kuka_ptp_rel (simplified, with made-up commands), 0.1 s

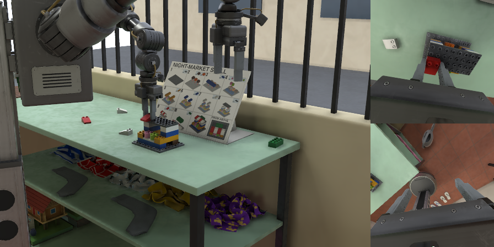R joints 132 40 -116 117 -78 29 163, 458 -292 363, 0 0 -100, 0 -100 0, 110. L joints 95 44 -118 124 -68 -10 12, 412 297 107, 1 0 -100, 43 -90 0, 31. Torso joints 766. Base. Camera -44 -1346 560, 33 90 -27, 94 -34 0

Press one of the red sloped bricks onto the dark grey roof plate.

R: PTP_REL {A1 -0.01, A2 0.02, A3 0.01, A4 0.06, A5 0.02, A6 -0.03, A7 0.04}
L: PTP_REL {A1 -0.01, A2 -0.01, A3 0.01, A4 -0.24, A5 -0.02, A6 0.43, A7 -0.22}
L: GRIP(43.6)
